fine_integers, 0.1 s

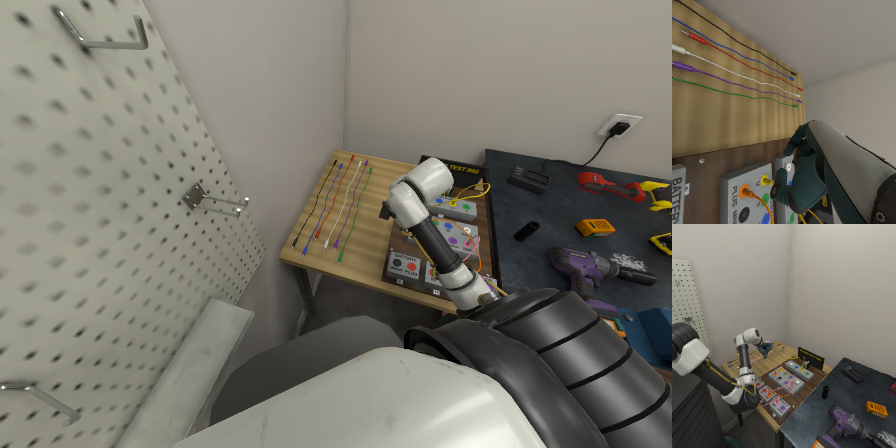R 386 -387 163, -8 -43 -90, 99 8 -13, 10, tips 17 29 106, 18 65 108, 6 44 74, -10 40 66, -22 39 59. Base. Head -22 53. Camera 61 -32 666, 55 -22 -81, -37 -93 0
38646,-38658,16296,19089,21237,-5584,1025,1749,2894,10606,1768,6485,10812,646,4353,7430,-1014,4005,6649,-2154,3885,5943,0,0,0,-3817,9314

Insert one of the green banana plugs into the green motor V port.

38661,-37266,15646,18810,21960,-5194,1048,1756,2889,10599,1778,6519,10817,646,4355,7426,-1021,4010,6624,-2086,3957,5869,-15,6,1,-3815,9309
